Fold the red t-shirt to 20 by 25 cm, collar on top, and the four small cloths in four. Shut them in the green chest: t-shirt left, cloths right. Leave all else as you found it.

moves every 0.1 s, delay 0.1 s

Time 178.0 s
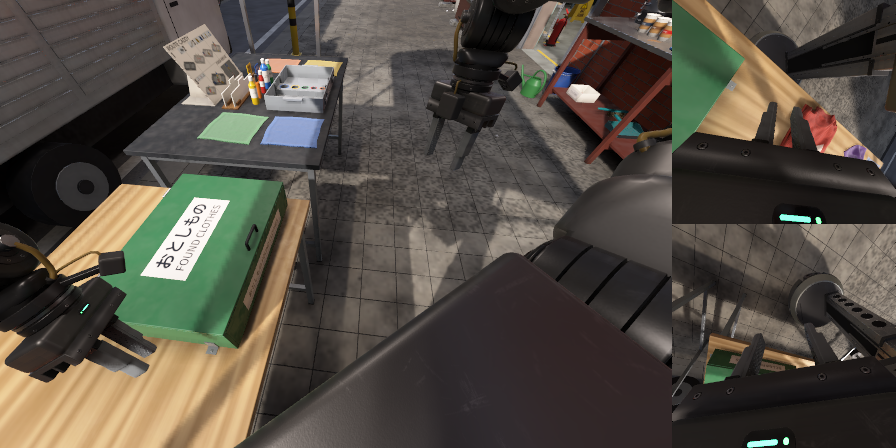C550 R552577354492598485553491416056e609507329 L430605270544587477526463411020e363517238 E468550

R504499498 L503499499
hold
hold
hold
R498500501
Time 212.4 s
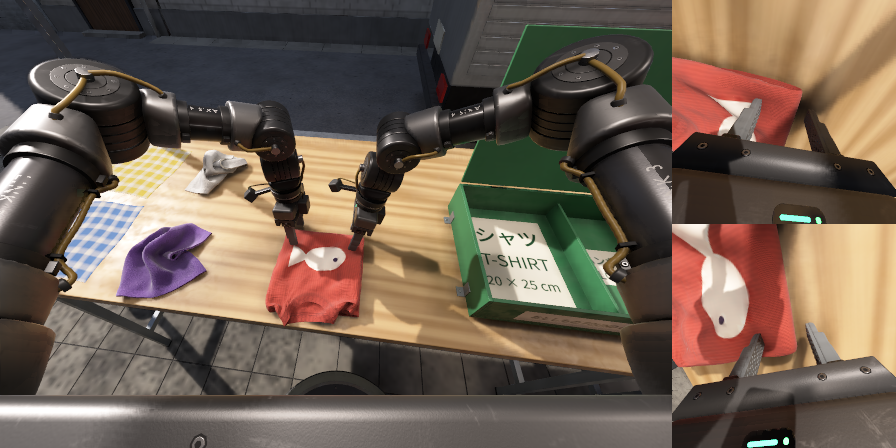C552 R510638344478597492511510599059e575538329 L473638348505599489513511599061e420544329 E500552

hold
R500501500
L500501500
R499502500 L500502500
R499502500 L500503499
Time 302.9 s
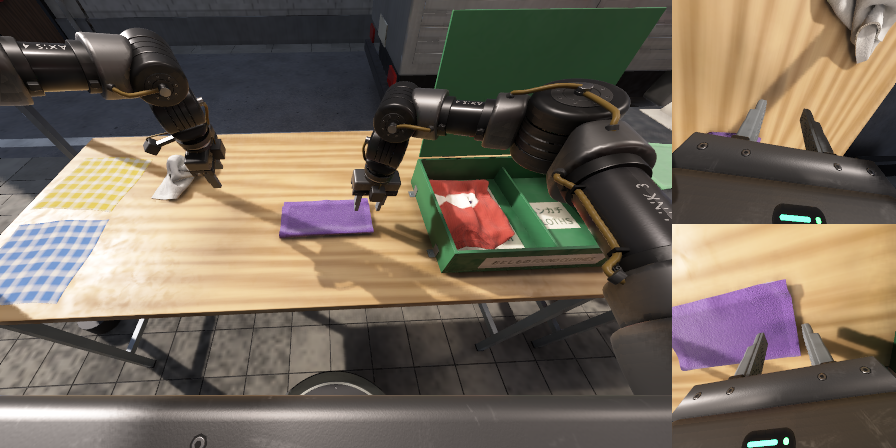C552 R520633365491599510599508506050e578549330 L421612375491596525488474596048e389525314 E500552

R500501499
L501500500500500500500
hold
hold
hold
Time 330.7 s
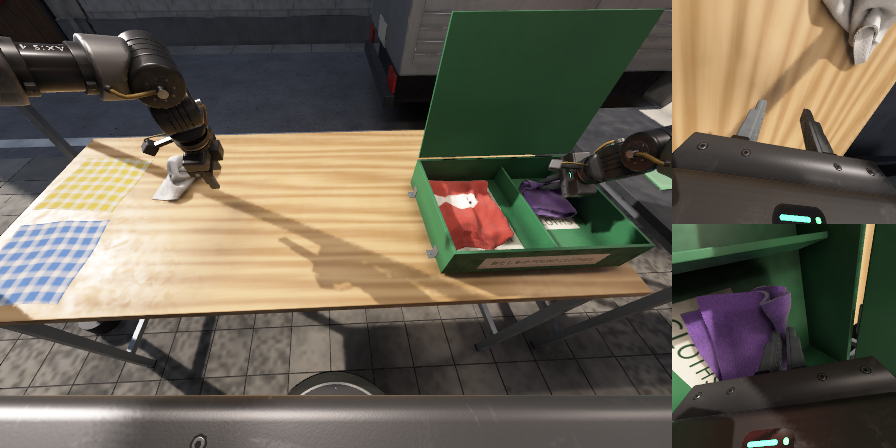C552 R655633390501585553494447584008e639553294 L420612375491596525489474596048e389524314 E500552

R500508511
R500505507
R500503503
R500500501501500500500
hold
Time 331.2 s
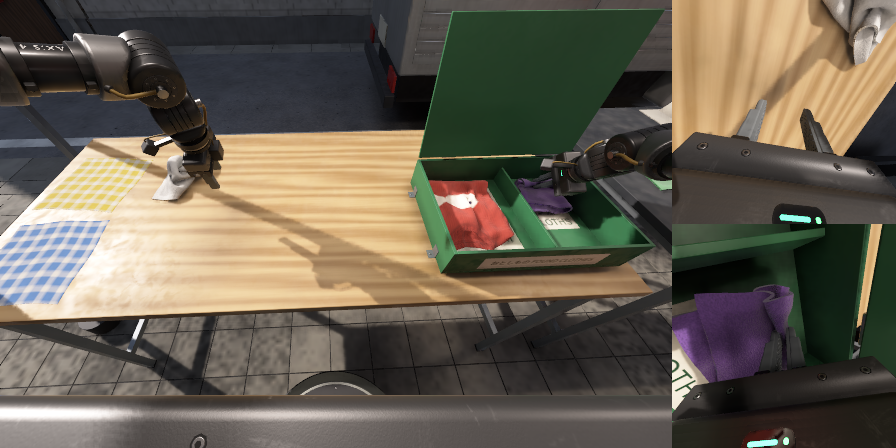C552 R655636394501584554494447584008e634556301 L420612375491596525489474596048e389524314 E500552

R500500500
hold
R499499503500501500518
R499497507501501501500
R499492510502500501500
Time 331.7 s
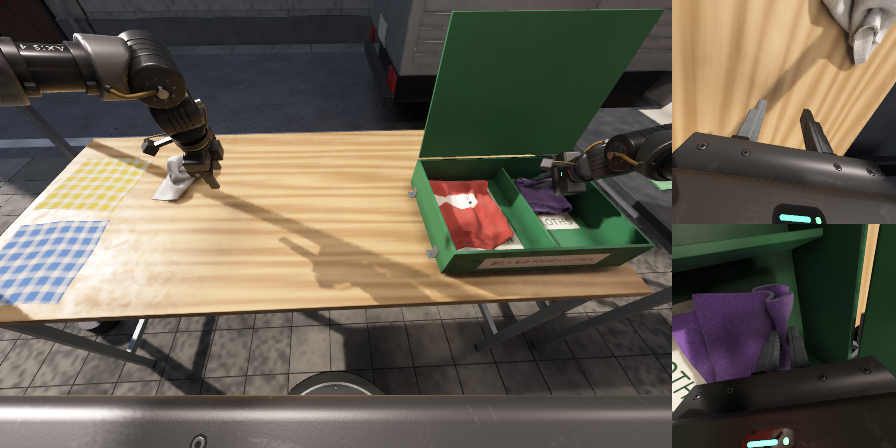C552 R655636395501584554494446584021e634557301 L420612375491596525489474596048e389524314 E500552

R499487509503500500500
R498481505503500499500
R497476499
R495473495500500499503
R494473493500500498500e509478490
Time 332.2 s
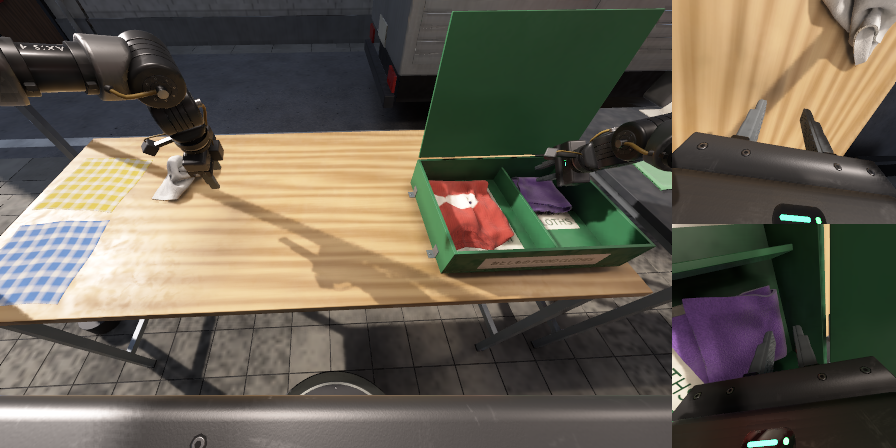C552 R654627398501582558494443582026e634553300 L420612375491596525489474596048e389524314 E500552

R493475493499500498504 Le500500500
R493476492e507481490
R492478490
R491475491
R490478489499500499500
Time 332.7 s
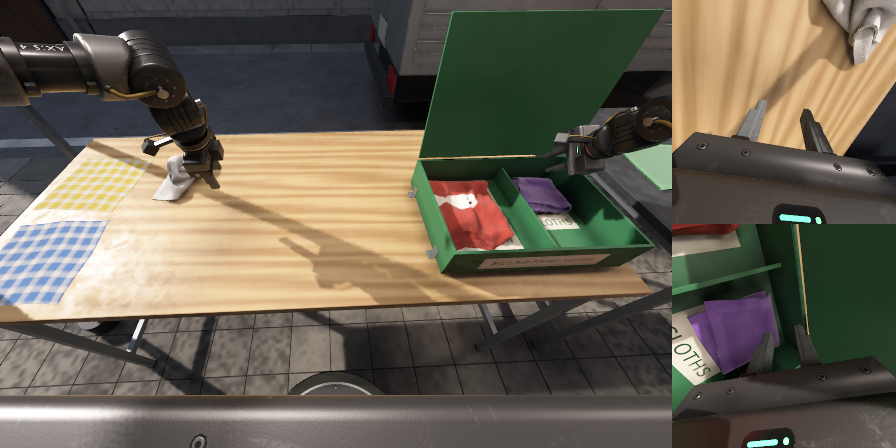C552 R650615393503582557493444582030e639544294 L420612375491596525489474596048e389525314 E500552

R489478488
R488478487499500499504
R487479486
R488481487499500499500
R488483487
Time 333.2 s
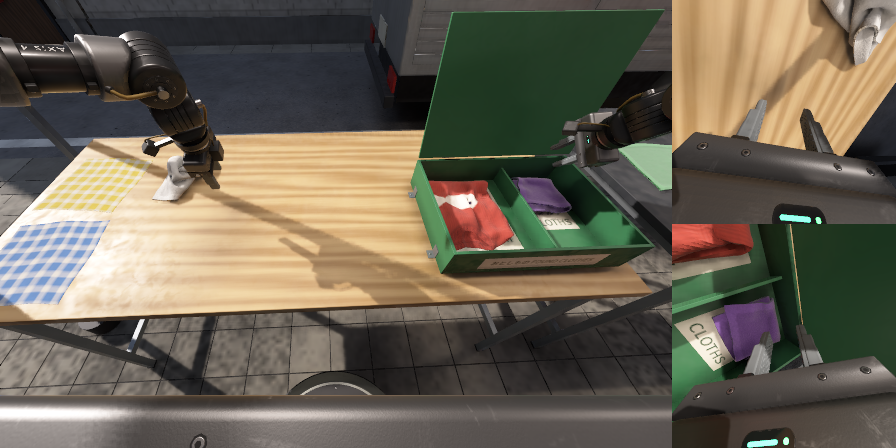C552 R644604387504583556492444583034e643538288 L420613375491596525489474596048e389525314 E500552

R490486489499500500500
R492490492499500500500
R495494495
hold
hold
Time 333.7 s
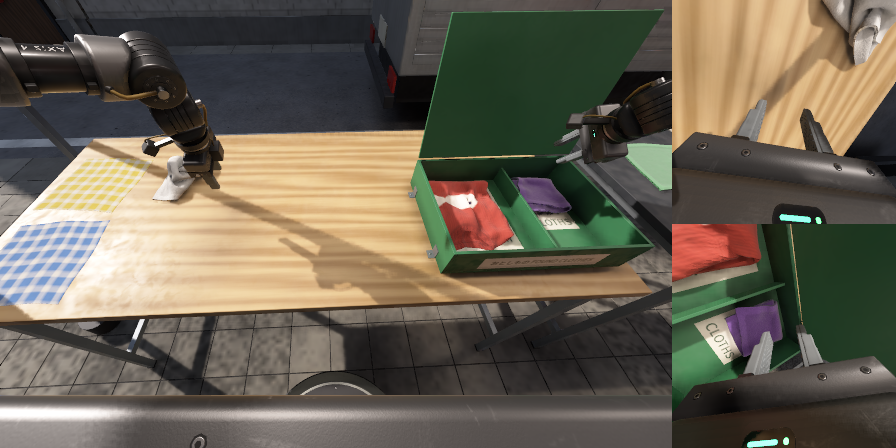C552 R640599383505583555492446584034e644535284 L420612375491596525489474596048e389525314 E500552

hold
R500506500499500501497
R501512500498500501492
R502519501497500502500
R502524501496499502493
R502528501495499503500e494507511
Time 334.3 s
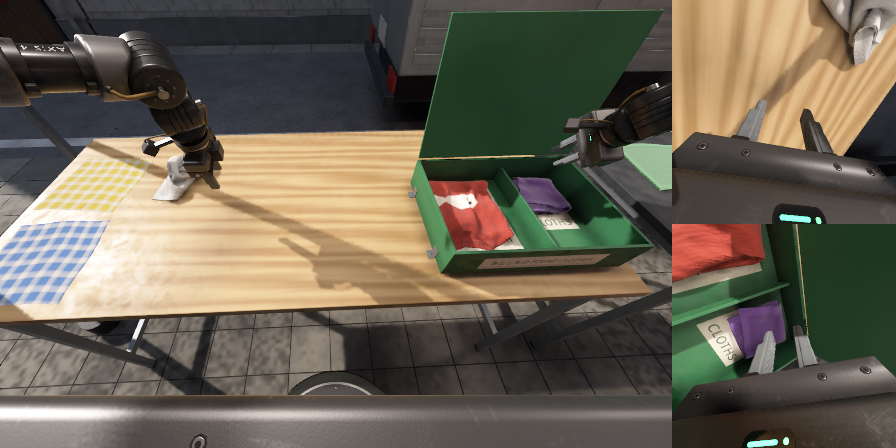C552 R641603383504585553493447585026e644536286 L420612375491596525489474596048e389525314 E500552

R502529501495500503493e493507512
R503530500495500503500
R502531500495500503496
R502531500495500503500
R501530501495500502500
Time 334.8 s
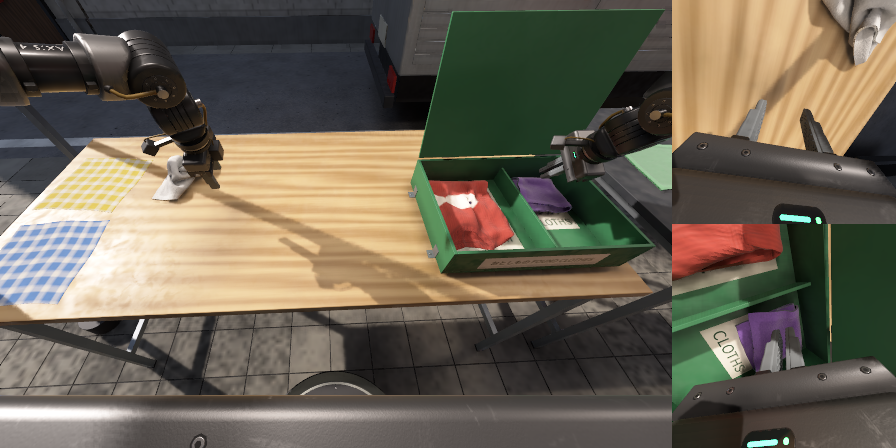C552 R642618383499589545495455589006e640541292 L420612375491596525489474596048e389524314 E500552

R501531500496500502500
R501530500497500502500
R501528499497500501500
R501523499498500501504
R500517500499500501504
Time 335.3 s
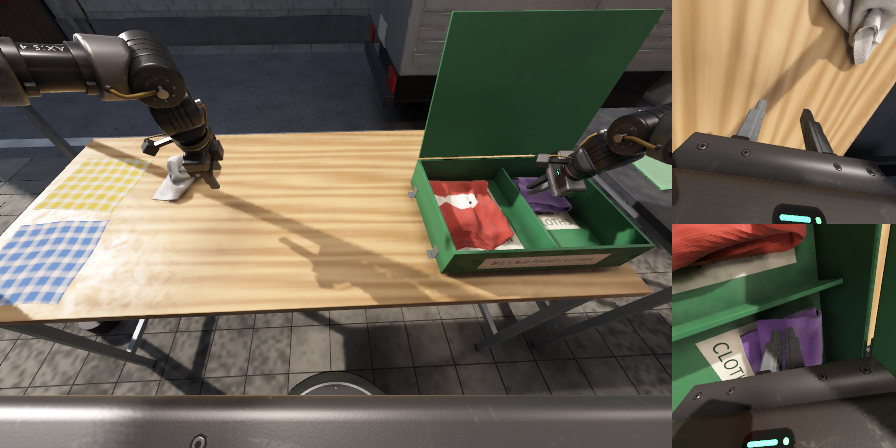C552 R643633383496592538496461592006e636549298 L420612375491596525489474596048e389524314 E500552

R500512500499500500504
R500506500499500500497
R500503499500500500496
R500501500500500500507
hold
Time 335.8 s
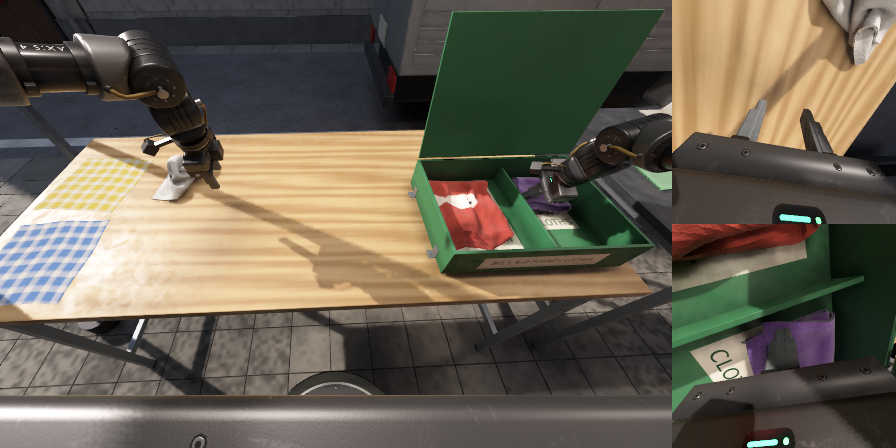C552 R643639383495593537497463593001e635552300 L420612375491596525489474596048e389524314 E500552

hold
hold
hold
R501500499
R501499498
R502500496
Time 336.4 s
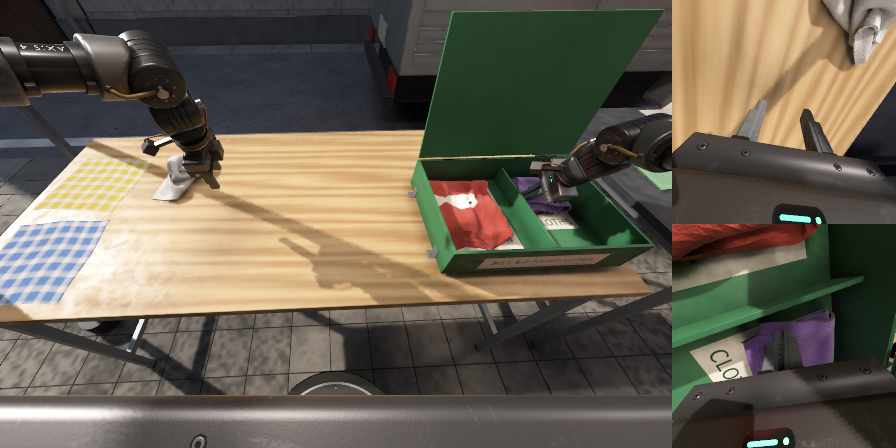C552 R643638383495593537496463593004e635552300 L420612375491596525489474596048e389524314 E500552

R503500494
R504500493
R505500493
R504501493
R504501493
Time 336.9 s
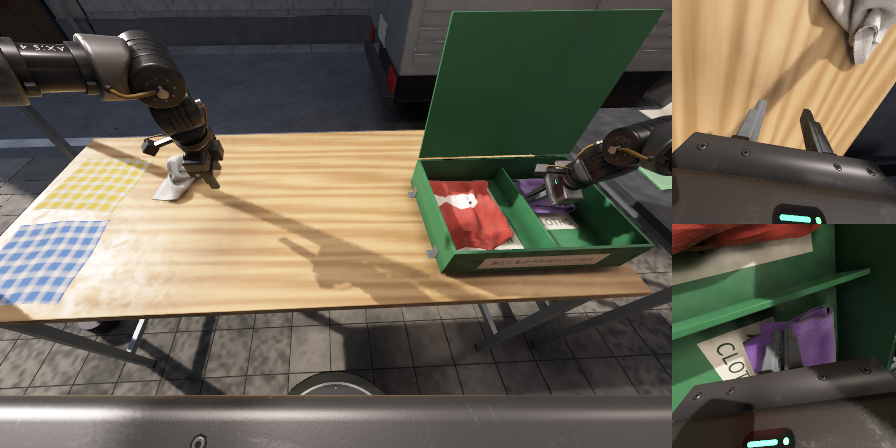C552 R645638380495593537496463593004e637551297 L420612375491596525489474596048e389524314 E500552

R503500495
R503500496
hold
hold
hold
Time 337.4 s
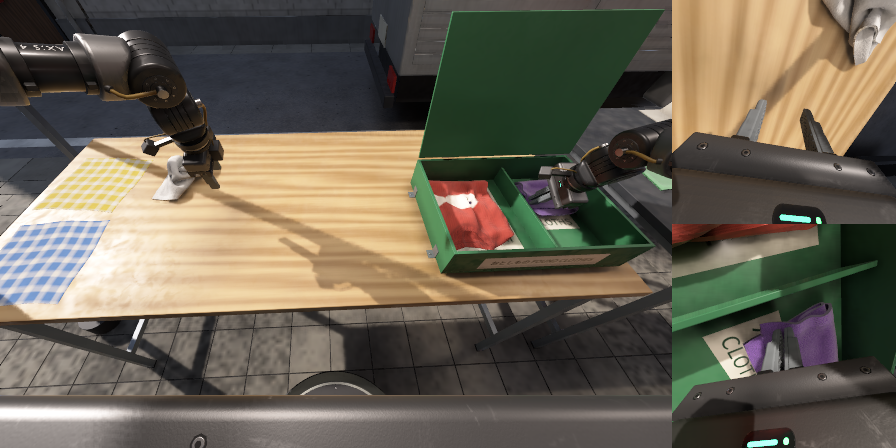C552 R646638379495593537496463593004e639551295 L420612375491596525489474596048e389524314 E500552

R499500503
R498500507501501500500
R497501509
R497501509
R498500509
R498500509
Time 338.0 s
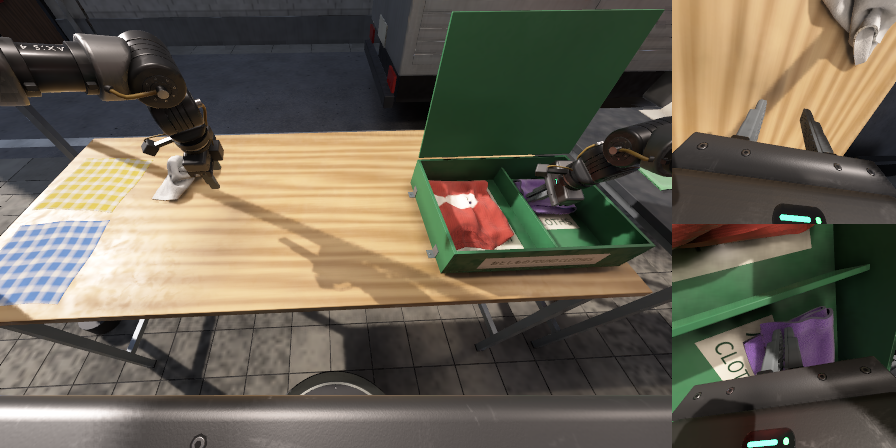C552 R645638381495593538497462593004e637552298 L420612375491596525489474596048e389524314 E500552

R499500506
hold
hold
hold
R500494500501500500504
R500487500501500499506
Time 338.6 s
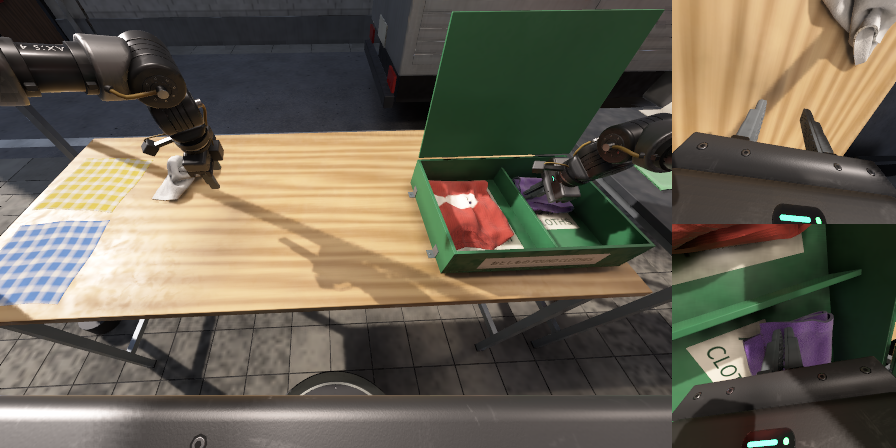C552 R644638384495593538497462593004e635552300 L420612375491596525489474596048e389524314 E500552

R500477500502500498500e505483493
R499470499503499497509
R498465498503499497500
R498465497503500498505
R497465497504500498500
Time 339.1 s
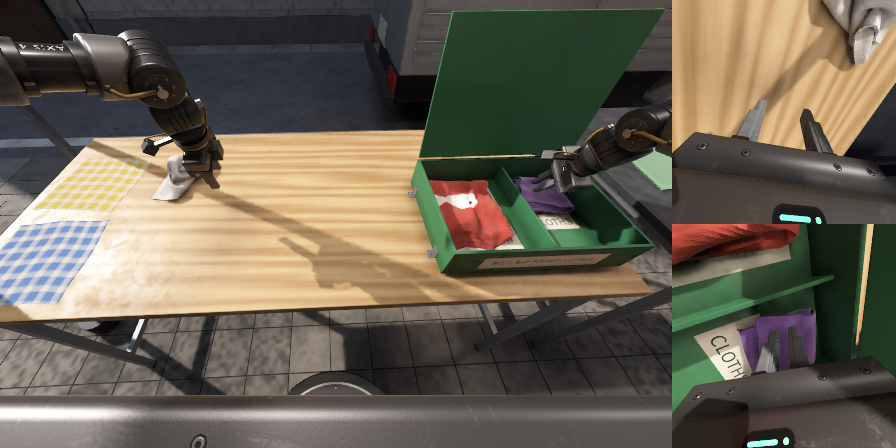C552 R644626383498591541495459591014e638545296 L420612375491596525489474596048e389524314 E500552

R495467496504500498505
R493467495504500498500
R492466494504500498505
R491467493504500498500
R490468493504500498500
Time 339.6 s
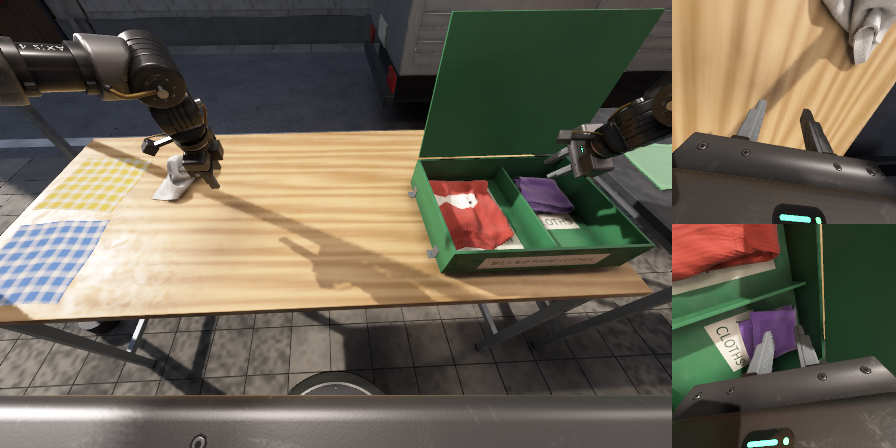C552 R641609381502588547494453588029e643537287 L420612375491596525489474596048e389524314 E500552

R492475494503500499500e504488490
R495484496502500499500
hold
R499499500
hold
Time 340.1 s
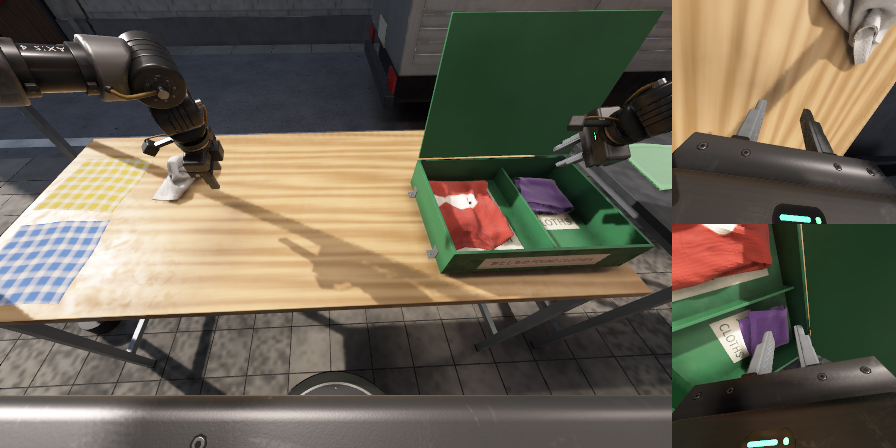C552 R638599379504585552492449585029e645533283 L420612375491596525489474596048e389525314 E500552

hold
hold
R491499496499498500503 L493500500500503502500
R482499493498496499504 L487500500500506504500
R471499489497495498500 L479500499500508506500
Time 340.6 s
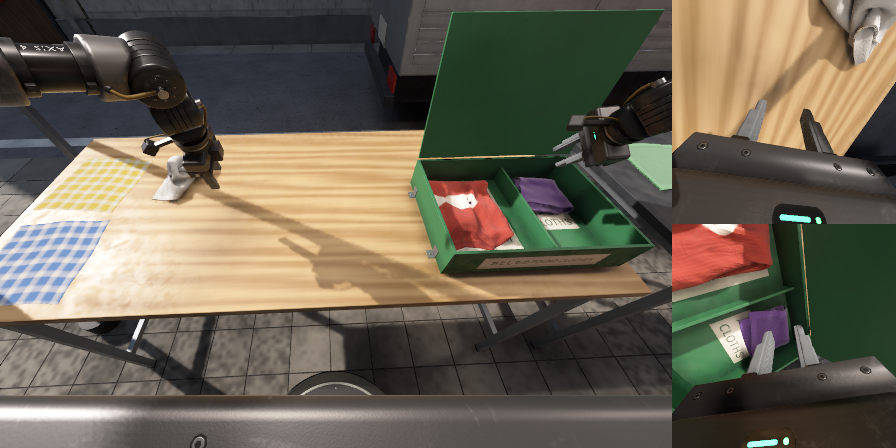C552 R637599378503586551492449586029e645533283 L419612375490596525490474596048e389525314 E500552

R463499486497493498504 L473501499500511507500
R457499483496492498500 L468501500501513509500
R454500481495491498500 L466501502501514510500
R453500481495491497500e491488509 L465501502500514510500
R454500480495491497504 L465502503500514510500e484507491
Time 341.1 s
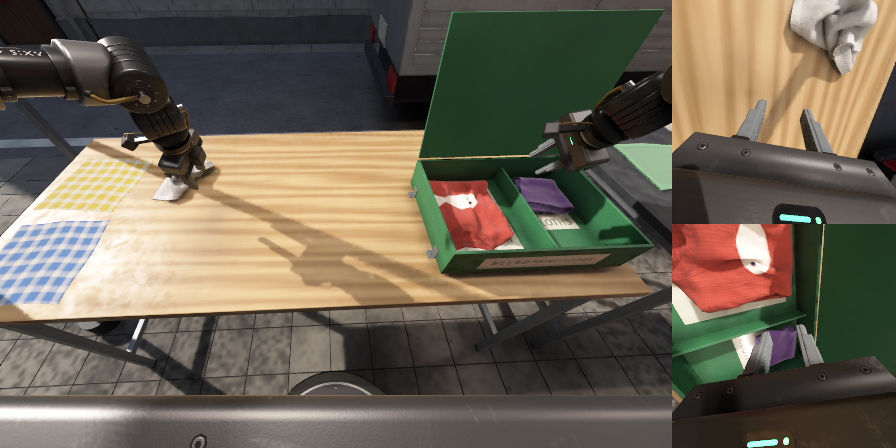C552 R618598371500589546480455587035e644531284 L406613375482594528513473596048e384524311 E500552

R454499480495491497500 L465503503501514510500e481511490
R453500478495491498500 L464504503501514510500e480514490
R453500478495491498500 L463504504500515509500e481510488
R455501477494490498504 L463506504499515508500e481513488
R455502477494488498500 L462509505498516506500e479519487
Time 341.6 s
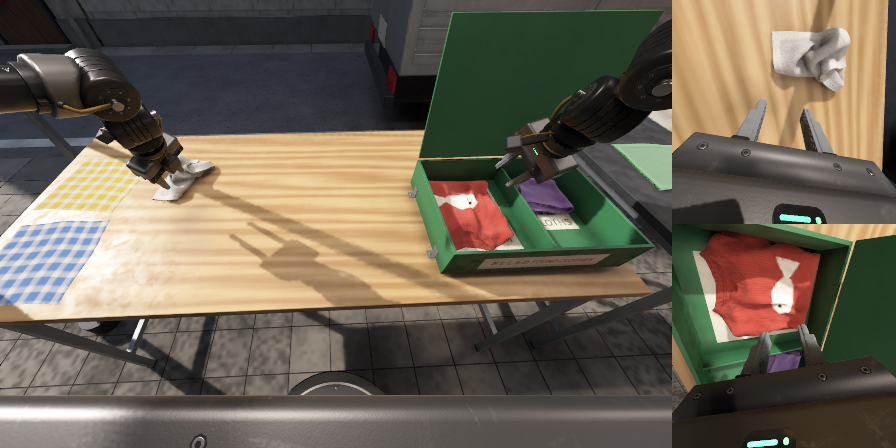C552 R595598360498592539464463586039e637525290 L388614376475591534540478589048e375529306 E500552

R456504476494487499503 L459514506497516505500e479521486
R455507474493487499500 L457521507496517504500
R456508474493487499500 L460524508496517504500
R456510476493486499500 L468526509497516504500
R457511478494486499503 L476527510497514503500e499522503
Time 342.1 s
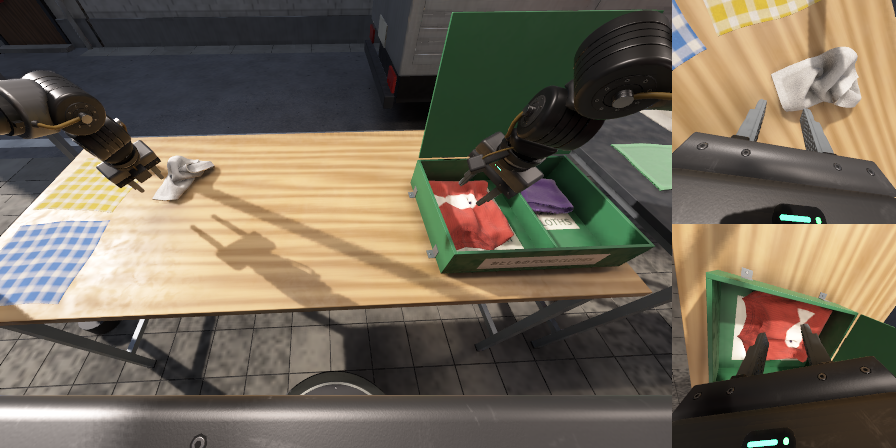C552 R572601348494596528445473579046e628520299 L367623380477591536566487574048e367538300 E500552

R460511481495488499500 L484528511498509502500
R465510484496489500500 L489528511
R473509489496491500500 L495522509
R481507493497494500500e483499511 L498516506
R490504497499497500500 L501507503
